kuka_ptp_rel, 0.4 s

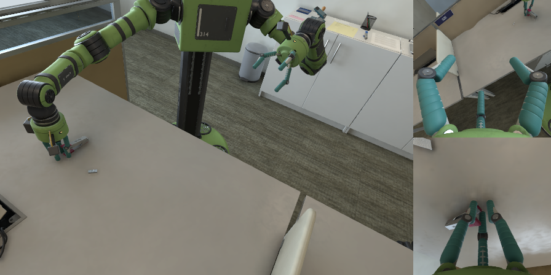R joints 54 55 -37 46 -119 92 -65, 487 -563 13, -1 1 -100, 72 -70 -2, 22. L joints 52 44 -28 123 -103 67 6, 507 67 298, 50 -75 -43, -82 -57 4, 102. Torso joints 633. Camera 1090 -323 647, -68 26 -69, 24 96 13

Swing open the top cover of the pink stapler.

R: PTP_REL {A1 -0.02, A2 0.02, A3 0.01, A4 0.17, A5 0.03, A6 0.09, A7 0.13}
R: GRIP(14.0)
L: PTP_REL {A1 0.07, A2 -0.60, A3 -0.54, A4 -0.28, A5 -0.73, A6 -0.14, A7 0.10}
L: GRIP(62.0)
